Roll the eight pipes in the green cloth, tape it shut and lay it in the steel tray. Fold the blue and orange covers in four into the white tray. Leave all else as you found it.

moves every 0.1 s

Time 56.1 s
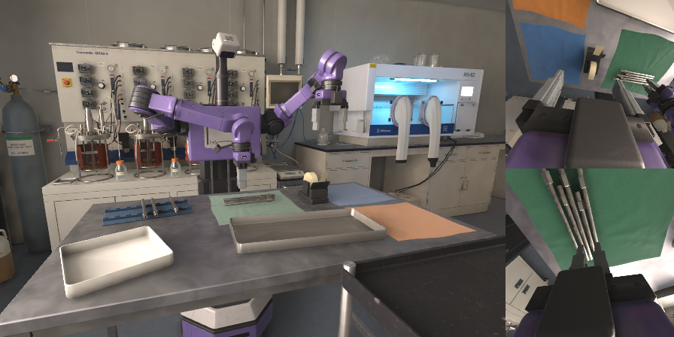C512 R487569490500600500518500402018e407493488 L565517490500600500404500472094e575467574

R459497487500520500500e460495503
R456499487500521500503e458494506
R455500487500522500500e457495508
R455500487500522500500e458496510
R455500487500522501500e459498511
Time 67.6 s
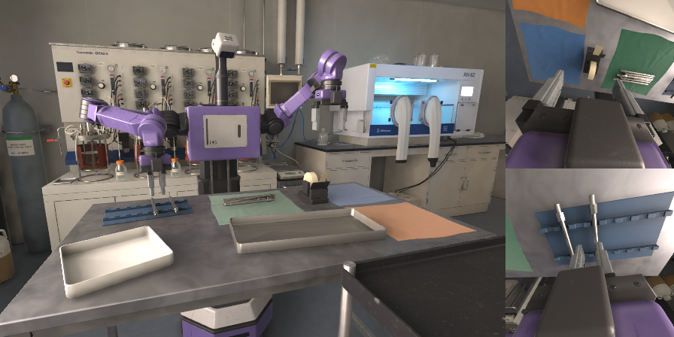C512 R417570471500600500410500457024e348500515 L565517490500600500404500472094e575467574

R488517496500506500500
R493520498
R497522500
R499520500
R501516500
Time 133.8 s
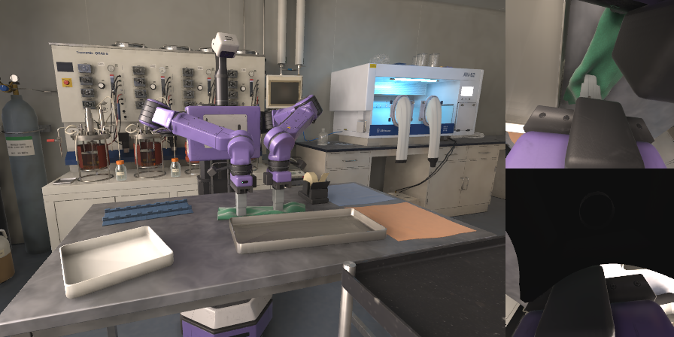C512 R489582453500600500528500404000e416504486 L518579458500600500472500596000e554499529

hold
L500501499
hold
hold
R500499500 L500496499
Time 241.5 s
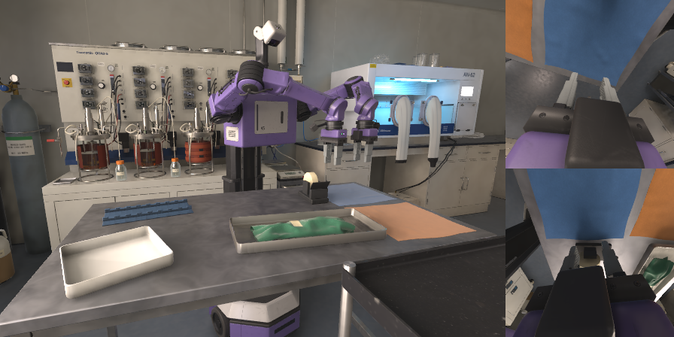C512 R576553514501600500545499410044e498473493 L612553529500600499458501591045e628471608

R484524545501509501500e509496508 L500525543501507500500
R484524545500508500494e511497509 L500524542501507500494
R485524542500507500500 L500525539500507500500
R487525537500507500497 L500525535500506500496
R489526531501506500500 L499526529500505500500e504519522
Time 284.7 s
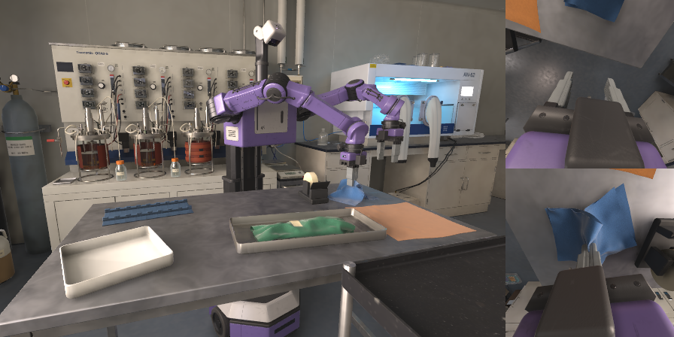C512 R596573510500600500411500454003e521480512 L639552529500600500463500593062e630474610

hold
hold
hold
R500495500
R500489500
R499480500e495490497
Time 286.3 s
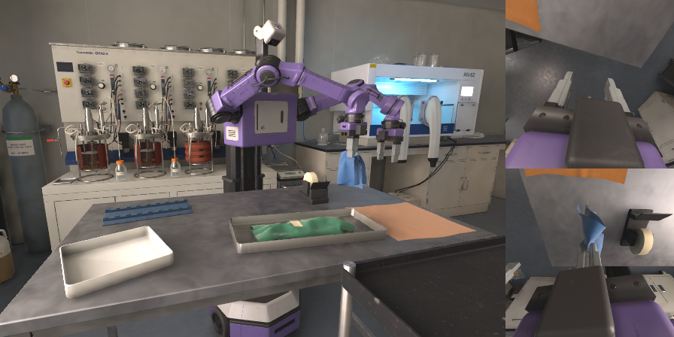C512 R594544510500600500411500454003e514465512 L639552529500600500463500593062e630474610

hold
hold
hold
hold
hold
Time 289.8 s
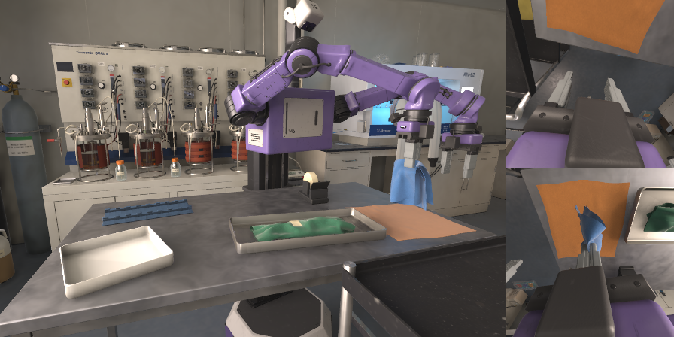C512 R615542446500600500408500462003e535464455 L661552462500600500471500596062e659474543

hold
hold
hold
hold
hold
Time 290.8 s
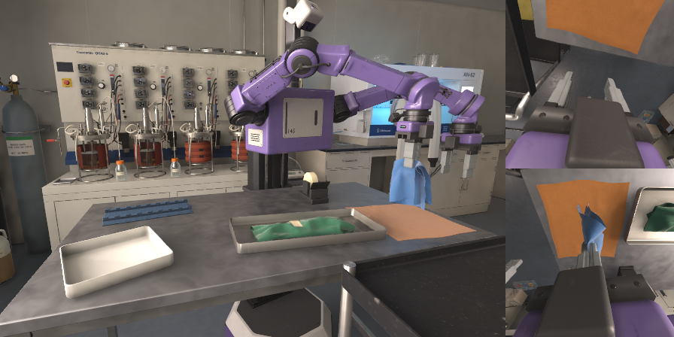C512 R615542446500600500408500462003e535464455 L661552462500600500471500596062e659474543

hold
hold
hold
hold
hold
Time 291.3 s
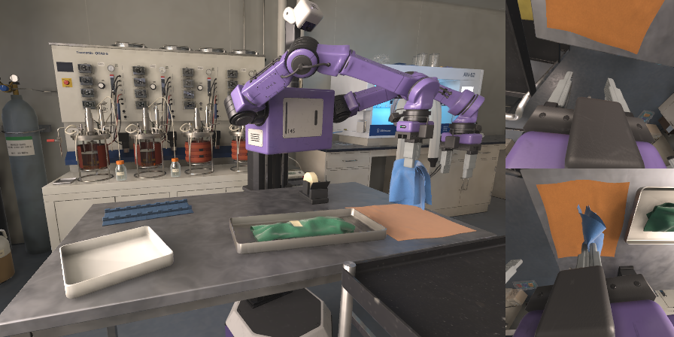C512 R615542446500600500408500462003e535464455 L661552462500600500471500596062e659474543

hold
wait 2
R490499498
R479498495
R462496491500499500500
R451495488
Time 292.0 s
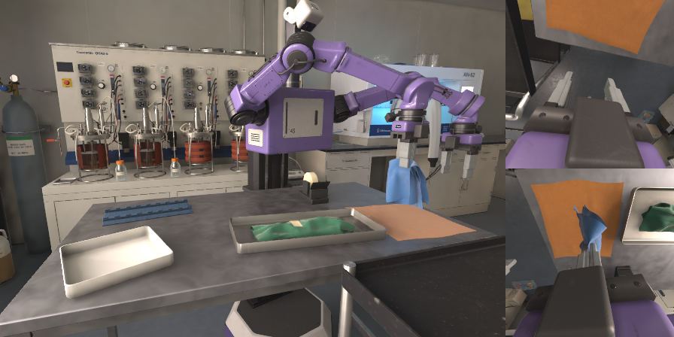C512 R611542446500600500408500462003e530460453 L661552462500600500471500596062e659474543

R443495487500498500500e451475483
R441495487e448479484
R440495487500498500500e447482486
R440495487e446485489
R440496486500498501500
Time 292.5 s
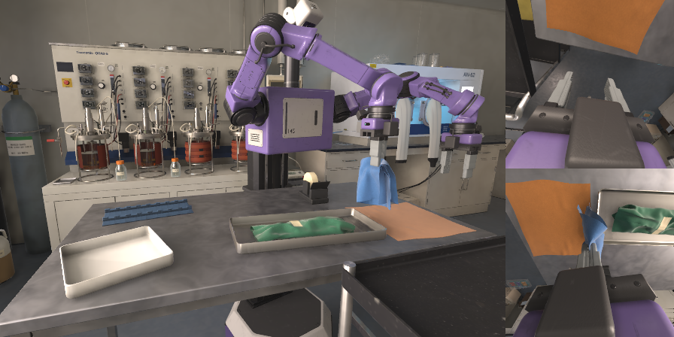C512 R585539440501600500409501459003e508450447 L661552462500600500471500596062e659474543

R439497486500498501500
R439498486500497501500
R439498486e441498497
R438498486500497501500e440503498
R437499486500497501500e438507500
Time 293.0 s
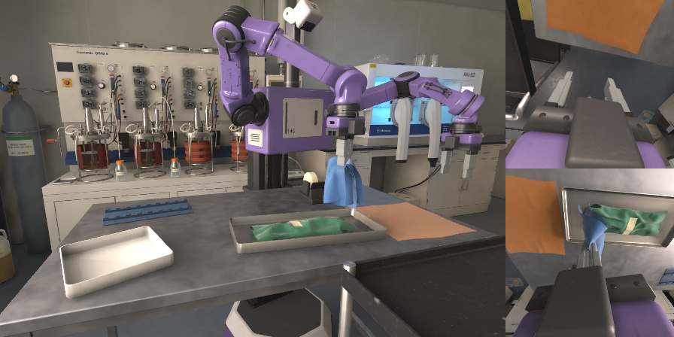C512 R561538435501600500410501456003e483448446 L661552462500600500471500596062e659474543

R436499485500497501500e437510505
R436500485500497501500e437514508
R436500485500497501500e437519511
R436500486500497501500e434531511
R436500486500497501500e430551509
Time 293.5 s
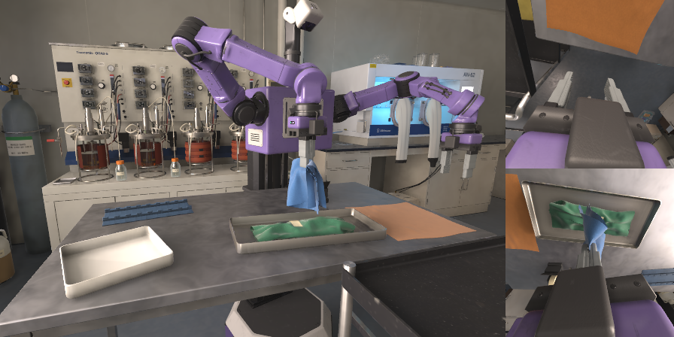C512 R532538428501600500412501452003e455455449 L661552462500600500471500596062e659474543

R437500486500497501500e429573509
R439501486500497502500e435591510
R442501486500497502500e452609510
R444502487500497502500e468616515
R444503486500497501500e482603522
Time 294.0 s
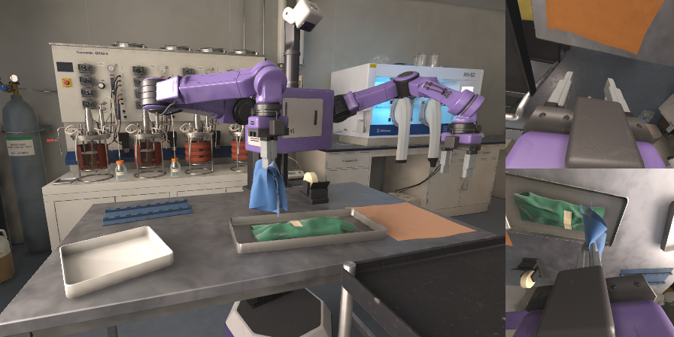C512 R506538423502600500415502448003e429496454 L661552462500600500471500596062e659474543

R442506485e486573531
R442508485500498502500e487544534
R443509486e488525533
R446509486500498502500e488514531
R449511486500498502500e489510529
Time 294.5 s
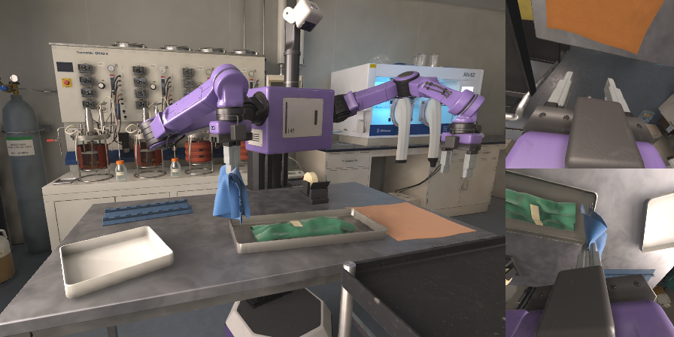C512 R483541417502600500417502445003e424518468 L661552462500600500471500596062e659474543

R451513486500498502500e491507526
R454514487500498502500e492505524
R455515488e494504521
R457516488500498501500e495503519
R458517487
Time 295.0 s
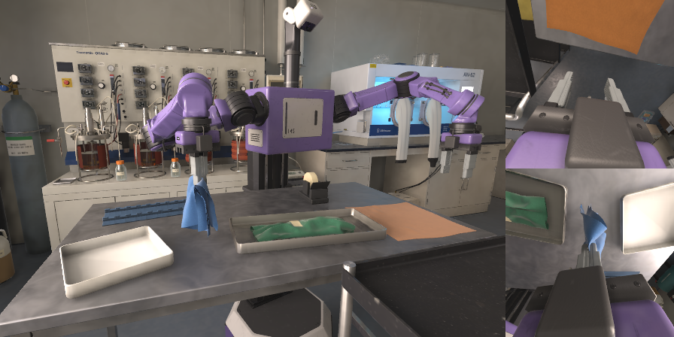C512 R466546412501600500418501443003e420521478 L661552462500600500471500596062e659474543

R461516487
R464515486500499501500
R468513486e501505503
R472512485e501503500
R475510485e501502498
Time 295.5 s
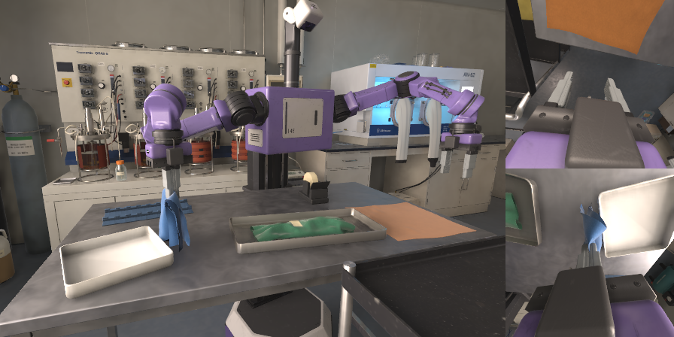C512 R448553406501600501419501441003e421524481 L661552462500600500471500596062e659474543

R478509485
R479508485500500499500
R480509485
R481508485501500498500
R481508486502500498500
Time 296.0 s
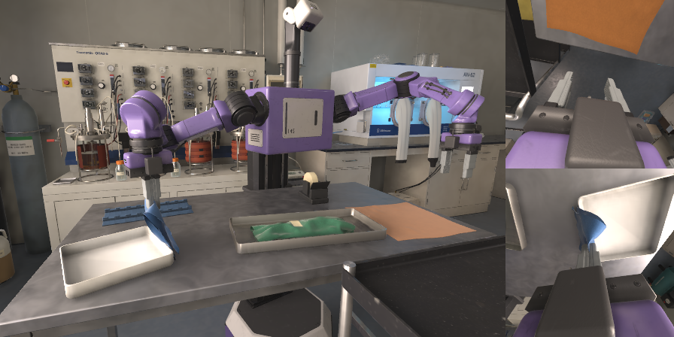C512 R440557400502600501419502441003e422525478 L661552462500600500471500596062e659474543

R481507486502500497500
R481508487502500497500e504500489
R484507488501500497500e504501490
R487506491501500498500e504501491
R492503494
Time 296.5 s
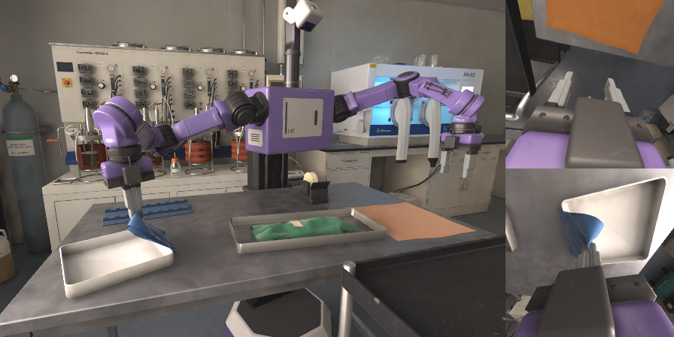C512 R432561394507600504419508441003e423524474 L661552462500600500471500596062e659474543

R496501497
hold
hold
R497502499500500499500
R494505498501500499500
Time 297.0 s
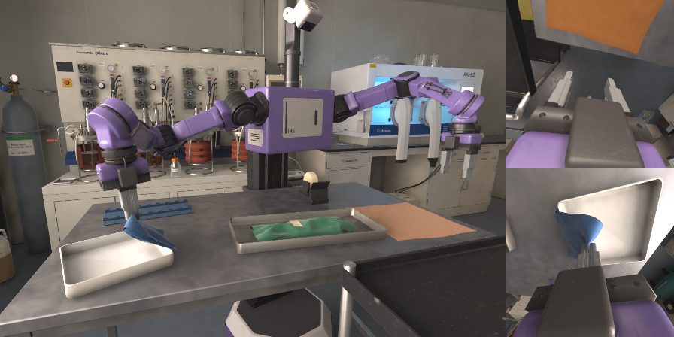C512 R430561393507600505420508441003e424524473 L661552462500600500471500596062e659474543

R489509496502500498500
R485511495503500497500e499490494
R483513495503500496500e499490493
R482513494503500496500
R484514494502500497500
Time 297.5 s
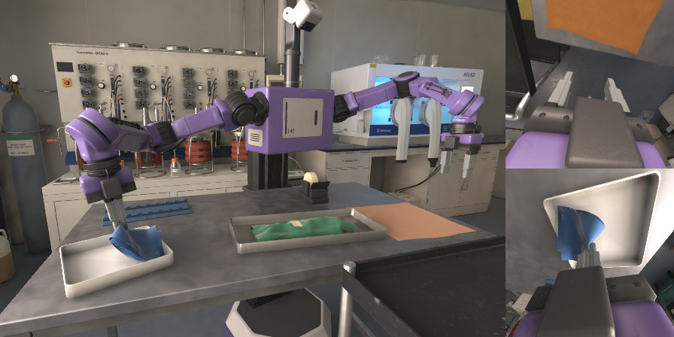C512 R424566391512599509420515442003e424521470 L661552462500600500471500596062e659474543

R484513493502500497500
R486515494502500497500
R486514493502500497500e502485486
R487515493502500497500e501477485
R487514493502500497500e502472483
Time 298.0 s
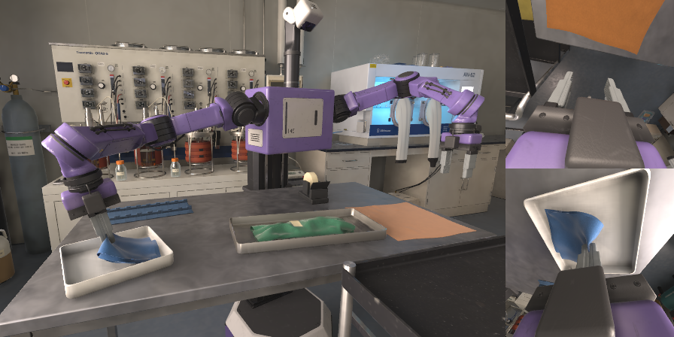C512 R418572389516598512421521442003e425516464 L661552462500600500471500596062e659474543

R488514493502500497500e506472480
R490513493502500497500e510465476
R490512494e516456470
R488510495501500499500e522456465
R488508494
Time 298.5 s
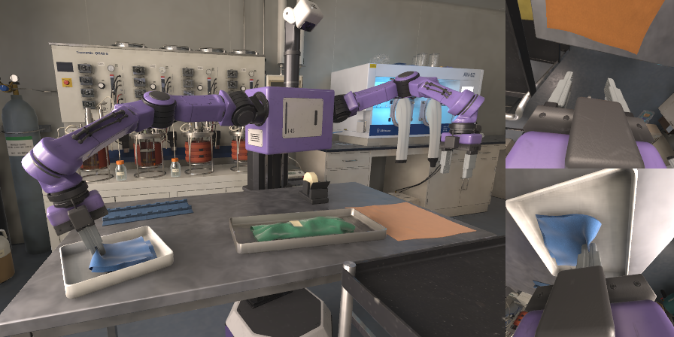C512 R413578386520597516422526443003e429500453 L661552462500600500471500596062e659474543

R492507494500500499500
R497507494
hold
R500502499
hold
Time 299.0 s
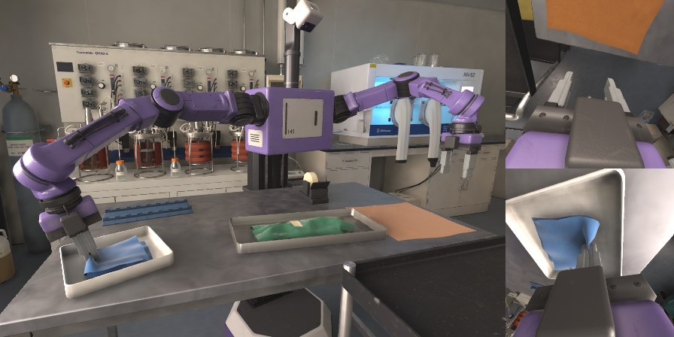C512 R411580384521596515422526443003e436498446 L661552462500600500471500596062e659475543

hold
hold
R498500500500500501507
R497499499499501502522
R495497499498501504500
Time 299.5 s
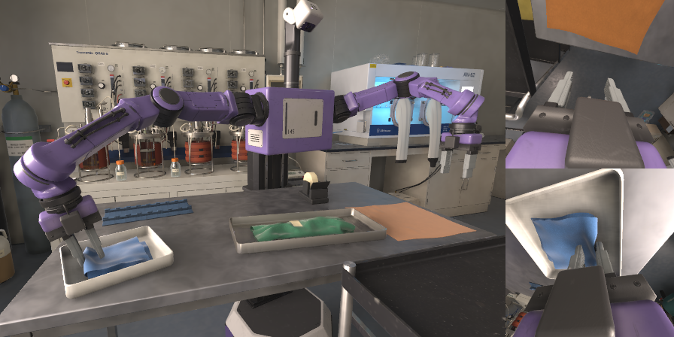C512 R411580384520597515422525443025e436498446 L661552462500600500471500596062e659475543

R495495499497501505500
R494492503497499505500e476511529
R497490499496499506504e475534535
R501487496494499507500
R502483494494500508500
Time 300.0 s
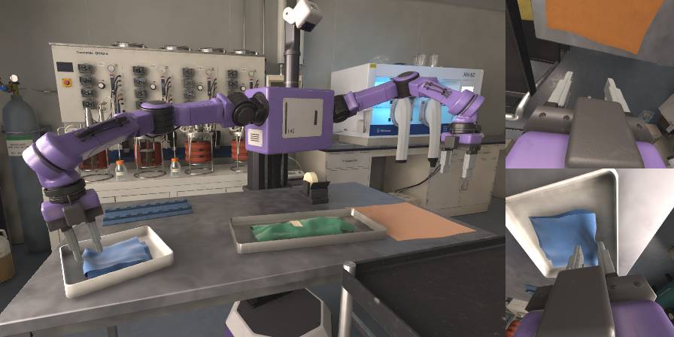C512 R410577384513599510421516441029e427506457 L661552462500600500471500596062e659474543

R501477499495501507500
R503471503496501506505
R506468506496501505500
R508467507496500505500
R507472507497500505500
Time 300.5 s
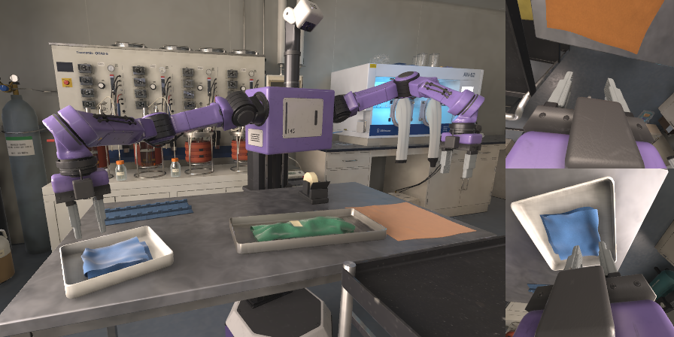C512 R412564385503600502419503441034e424514466 L661552462500600500471500596062e659474543

R506478505498500504500
R504486503
hold
hold
hold
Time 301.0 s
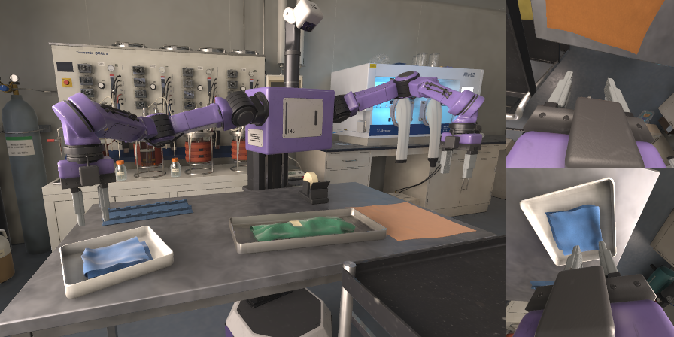C512 R413559386500600501419500442034e423515468 L661552462500600500471500596062e659474543

R509499505500499500503
R520498511500497500500 L499500500
R536497519500495500500e497515517 L498501500
R547497525500494500500 L497501500
R554497528500493500500 L497501500
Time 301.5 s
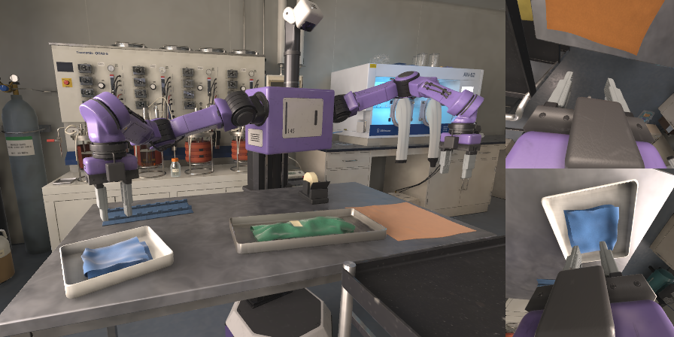C512 R423558391500600500422500438037e422519473 L661552462500600500471500596062e659474543

R557496529500493499500 L497501499500501500500
R557496529500492499503 L497501499
R558496529501492499500e497502511 L497501499
R558497528501492499500 L496502499
R559498527501492499500 L496502499
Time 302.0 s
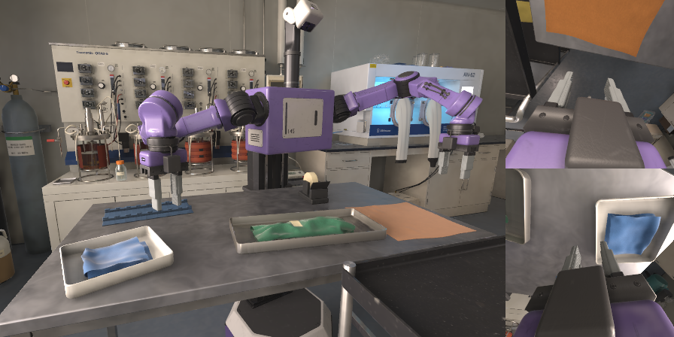C512 R447557403500600500429499429040e420521480 L659553462500600500471500596062e659474542

R560499526501491499500 L495502498
R561499525501490500504 L495502498
R562500524501489500500e502491485 L494502498
R562500523500488499500 L493502499
R563500522500487499500 L493503499
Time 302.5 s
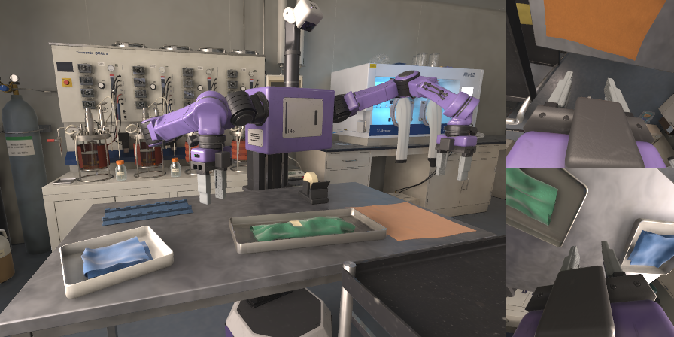C512 R476556414500600500442500419044e420517476 L656554461500600500471500596062e659474541

R563500522500487499504 L492503499
R564501521501487499500 L492504498
R564501520501487499500 L492504498
R565502519500486499500 L492504497
R565501519500486499504 L492503498
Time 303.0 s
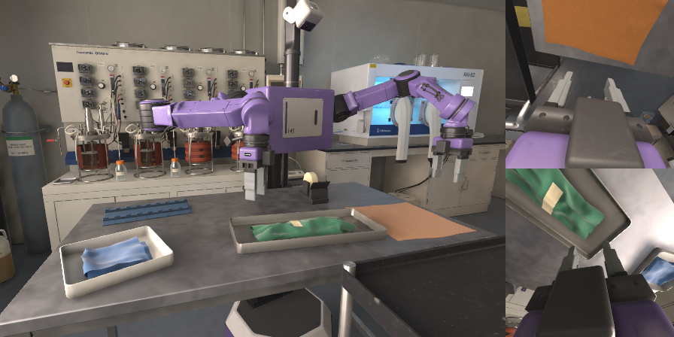C512 R503557422499600500459500409052e426504459 L653555460500600500471500596062e658474540

R565502520500486499500 L492503498
R564501520500486499500 L492503499
R564501520500486499500 L492504498
R565501519500486499505e562463462 L491504498
R565501519501486499500 L491504498
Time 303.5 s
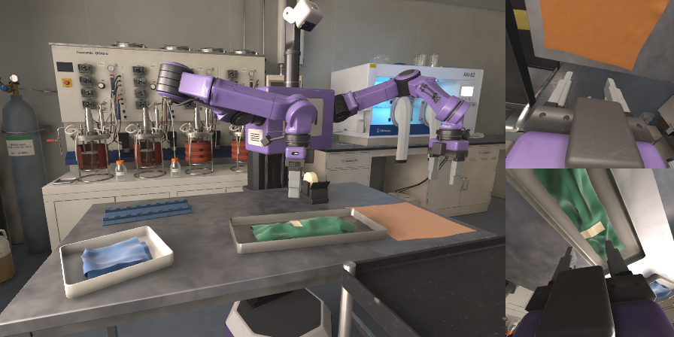C512 R530557430499600500478499402057e447482439 L649557459500600500471500596062e657473538

R565502520501486499500 L491503498
R564502520500487499500 L491504498500501500500
R563503520500487498503e566490484 L491505498
R562505518500487498500 L491506498
R561506517500488498500 L490507498500501500500
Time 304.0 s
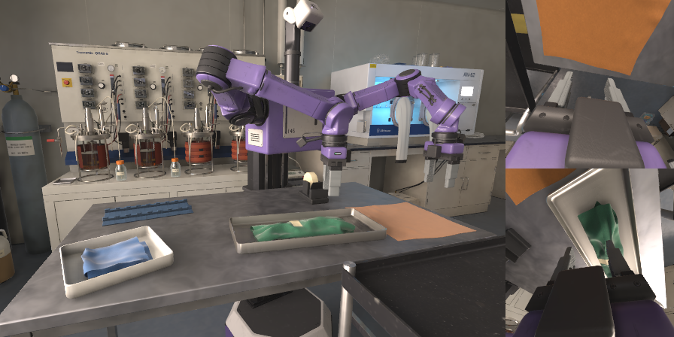C512 R557559438499600500498500400060e476475430 L646559458500600500472500596062e657473536

R559508516500489499500e562504496 L489509497
R558509516500489499500 L488510498500502500500
R556511515500490499500 L488512498
R554513514500490499500 L488512498500502501500e500507493
R551514513500491499500 L488514498500502500500e500508493
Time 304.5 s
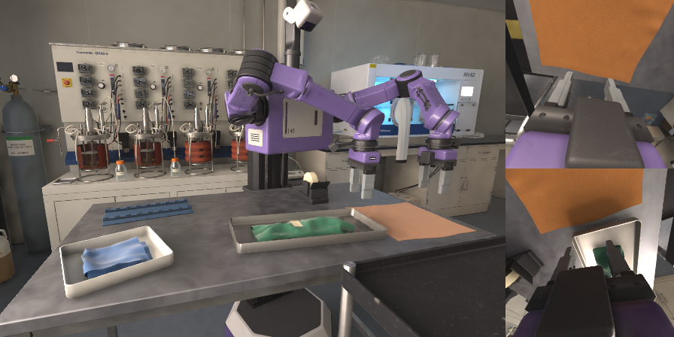C512 R580563444499600500513500401060e502477430 L641564457500600500474500597062e656474533

R547516512500491499500 L489515497500502500500
R540517510500493499500e539520509 L490518498500502500500
R533519508500494499500 L492519498
R523522505500496499500 L494522499500501500500
R516525503 L496524499
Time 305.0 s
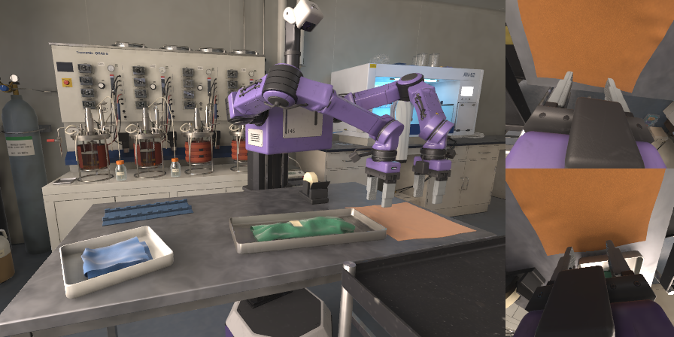C512 R595571448499600501522501402060e518485433 L637572457500600500477500597062e655478529

R508527501 L498526500
R504527501e507517501 L499527500
R501523500e504515500 L500523500
R500518500e503512500 L500518500
R500511500e501506500 L500511500
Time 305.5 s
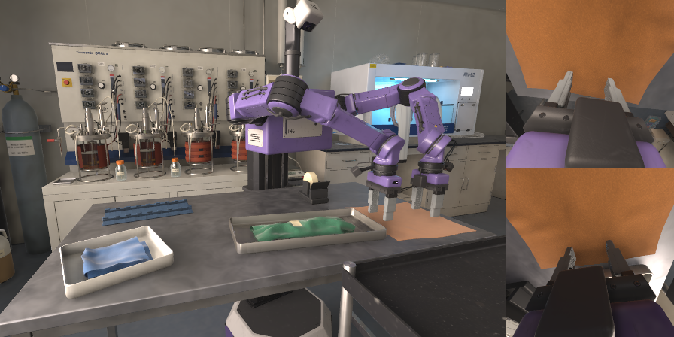C512 R597582448500600501523501403060e521492434 L637582456500600500477500597062e655483526

Re500502500
hold
hold
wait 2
R500501498 L500501500
R501502497 L500502500
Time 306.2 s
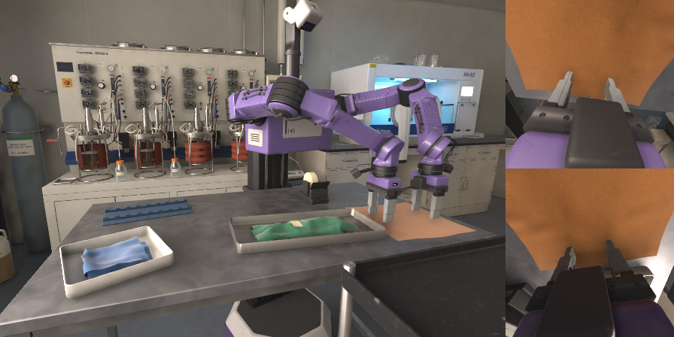C512 R597582448500600500523500403060e522492434 L637583456500600500477500597062e655483525

R501504497 L500503500
R500504499500499500500 L499503500
R500504500 L499503500
R500504500 L500503500
R500504500 L500503501
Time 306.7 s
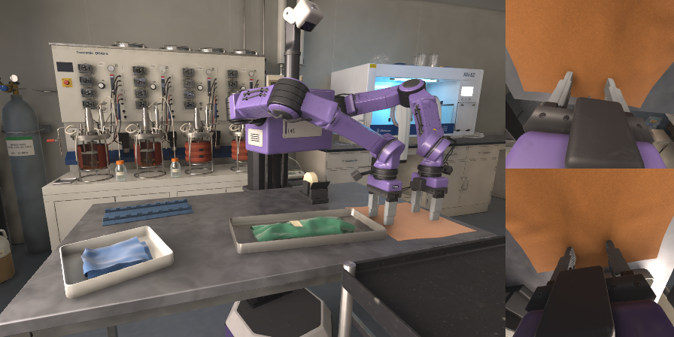C512 R597584448500600500523500403060e522494434 L637584456500600500477500597062e655484525

R500504500 L500504500
R500504500 L500504500
R500504500500500500493 L500505500500500500490
R500503500 L500504500500500500490
L500504500500500500503
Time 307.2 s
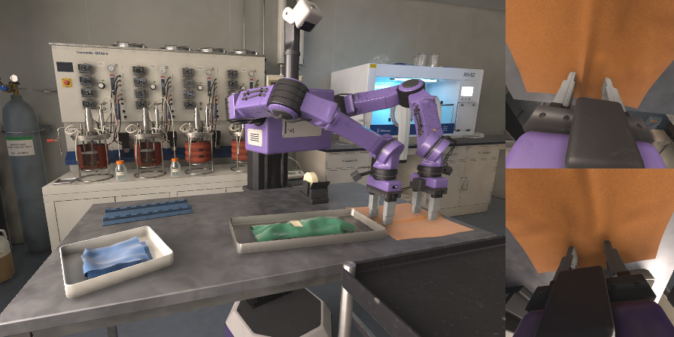C512 R597584448500600500523500403053e522494434 L636584457500600500477500597052e655484525

R500503499
R500503499500500500496 L501503500500500500493
hold
hold
hold
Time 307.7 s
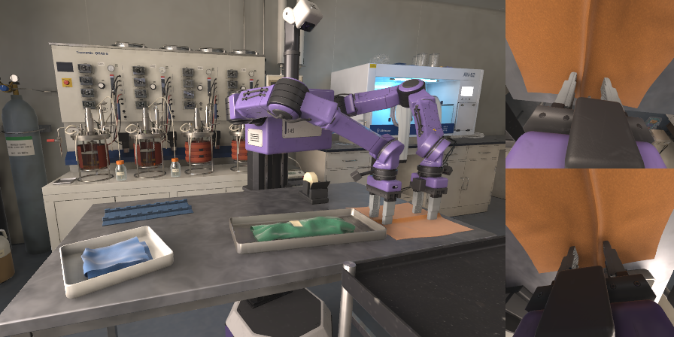C512 R597584448500600500523500403049e522494434 L636584457500600500477500597048e655484525

R500503499500500500494 L501503500500500500496
hold
R500503499500500500495 L500504500500500500494
hold
R500503499500500501494 L501503499500500500495
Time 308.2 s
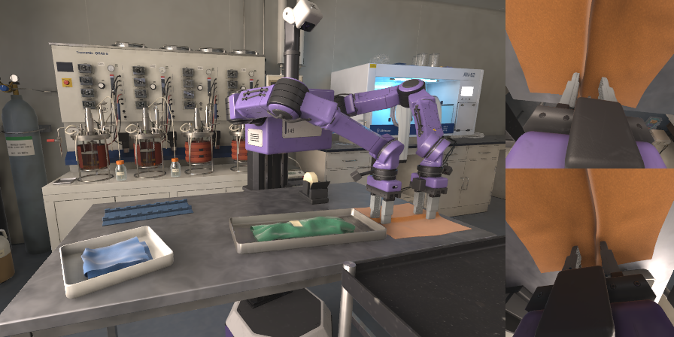C512 R597584448501600500523500403033e522494434 L636584457500600500477500597034e655484525

hold
R500503499500500500496 L501503499500500500494
hold
R500504499500501500494 L500504500500500500495
hold
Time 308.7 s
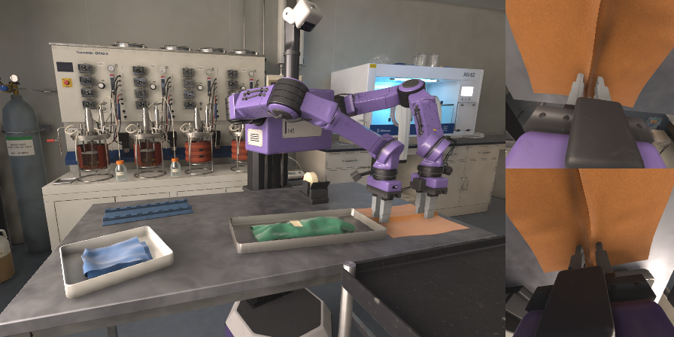C512 R597584448500600500523500403024e522494434 L636584457500600500477500597024e655484525

R500503499500500500495 L500503500500500500495
hold
R500504499500500500494 L501504499500500500494
hold
R500503500500500501496 L501503500500500500496
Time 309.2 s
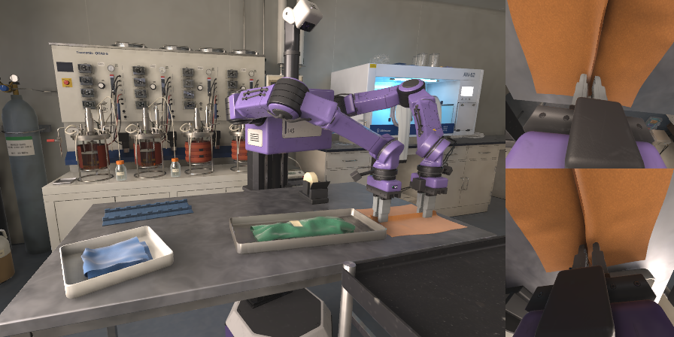C512 R597584448501600500523500403013e522493434 L636584457500600500477500597013e655484525

hold
R500504499500500500497 L501504500500500500497
hold
R500503499
hold
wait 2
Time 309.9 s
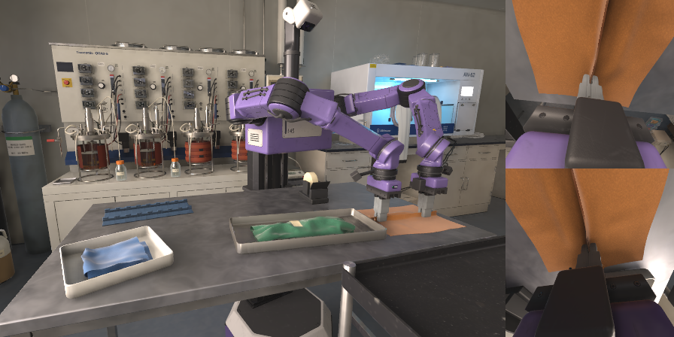C512 R597584448501600500523500403003e522493434 L636584457500600499477501597004e655484525

R500504499 L501503500
hold
L501504500
R500503499
hold
hold
R500504499
hold
hold
R500503499
hold
R500504499
hold
hold
hold
R500503499
hold
hold
R500504499
hold
hold
hold
R500503499
hold
R500504499
hold
hold
hold
R500503499
hold
R500504499
hold
hold
hold
R500503499
hold
R500504499
hold
hold
hold
R500503499
hold
R500504499
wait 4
R500503499
hold
hold
L500503500
hold
R500502500501500501500 L500502500501500500500
R501500500 L500500500
R501497500 L500497500
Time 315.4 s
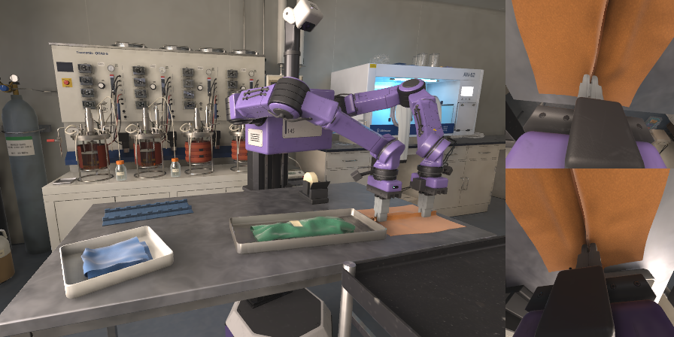C512 R597584448500600501523501403003e523493434 L636584457500600500477500597003e655484525

R501493500500500500495 L500493500
R500488500 L500488500
R499484500 L499485500
R499482500 L499482500
R500480500 L499480500
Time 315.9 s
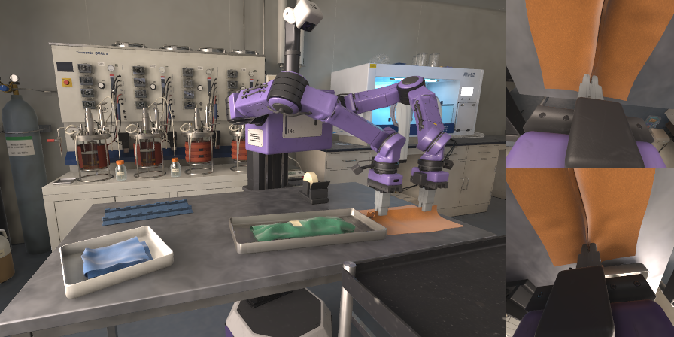C512 R597579448500600500523500403002e522490434 L636579457500600500477500597003e655481526

R500477500e497488500 L500477500
R501473500e496488500 L500473500
R500471500e495487500 L500471500
R500470500e495484501 L499470500
R499470500e495484501 L500469500
